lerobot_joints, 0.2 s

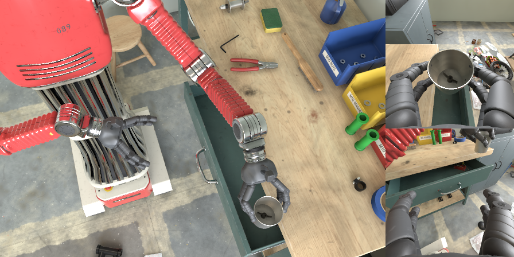R joints 29 16 -69 120 19 -51 107, 351 184 960, 35 81 -47, 92 -40 -1, 126, tips 19 -74 146, 18 74 147, -18 74 147, -18 -74 147. L joints 21 29 6 93 33 -61 84, 659 446 984, 82 -3 -57, -3 -100 0, 72, tips 18 45 147, 18 -43 146, -18 -40 147, -18 42 146. Torso joints 512. Camera 788 190 1929, -41 13 -90, 31 95 0
{"right_j1.pos": 29.1, "right_j2.pos": 16.2, "right_j3.pos": -69.1, "right_j4.pos": 119.6, "right_j5.pos": 18.8, "right_j6.pos": -51.0, "right_j7.pos": 106.6, "right_grip.pos": 100, "right_thumb_x.pos": 18.5, "right_thumb_y.pos": -73.7, "right_thumb_z.pos": 146.3, "right_index_x.pos": 18.4, "right_index_y.pos": 73.7, "right_index_z.pos": 146.7, "right_middle_x.pos": -18.4, "right_middle_y.pos": 73.7, "right_middle_z.pos": 146.7, "right_ring_x.pos": -18.4, "right_ring_y.pos": -73.7, "right_ring_z.pos": 146.7, "left_j1.pos": 21.4, "left_j2.pos": 28.7, "left_j3.pos": 6.3, "left_j4.pos": 93.5, "left_j5.pos": 33.1, "left_j6.pos": -60.9, "left_j7.pos": 83.6, "left_grip.pos": 57, "left_thumb_x.pos": 18.4, "left_thumb_y.pos": 45.2, "left_thumb_z.pos": 146.7, "left_index_x.pos": 18.4, "left_index_y.pos": -42.6, "left_index_z.pos": 146.5, "left_middle_x.pos": -18.4, "left_middle_y.pos": -39.7, "left_middle_z.pos": 146.6, "left_ring_x.pos": -18.4, "left_ring_y.pos": 41.6, "left_ring_z.pos": 146.4, "t1.pos": 511.7}

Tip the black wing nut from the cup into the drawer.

{"right_j1.pos": 29.1, "right_j2.pos": 16.2, "right_j3.pos": -69.1, "right_j4.pos": 119.6, "right_j5.pos": 18.8, "right_j6.pos": -51.0, "right_j7.pos": 106.6, "right_grip.pos": 100, "right_thumb_x.pos": 19.0, "right_thumb_y.pos": -74.4, "right_thumb_z.pos": 146.2, "right_index_x.pos": 18.4, "right_index_y.pos": 73.6, "right_index_z.pos": 146.7, "right_middle_x.pos": -18.4, "right_middle_y.pos": 73.6, "right_middle_z.pos": 146.7, "right_ring_x.pos": -18.4, "right_ring_y.pos": -73.6, "right_ring_z.pos": 146.7, "left_j1.pos": 23.0, "left_j2.pos": 28.5, "left_j3.pos": 5.9, "left_j4.pos": 93.0, "left_j5.pos": 31.5, "left_j6.pos": -64.1, "left_j7.pos": 85.9, "left_grip.pos": 45, "left_thumb_x.pos": 18.4, "left_thumb_y.pos": 39.6, "left_thumb_z.pos": 146.5, "left_index_x.pos": 18.4, "left_index_y.pos": -33.7, "left_index_z.pos": 146.1, "left_middle_x.pos": -18.4, "left_middle_y.pos": -32.5, "left_middle_z.pos": 145.8, "left_ring_x.pos": -18.4, "left_ring_y.pos": 32.3, "left_ring_z.pos": 145.7, "t1.pos": 511.8}
